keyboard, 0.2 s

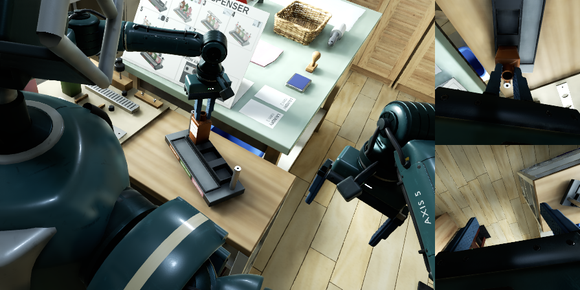R 292 456 338, 0 100 0, -79 0 61, 110. L 59 603 744, 1 100 1, -95 1 -32, 20. Base. Camera 1536, 11 69 72, 99 -16 0

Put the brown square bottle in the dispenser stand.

L> f10 x20
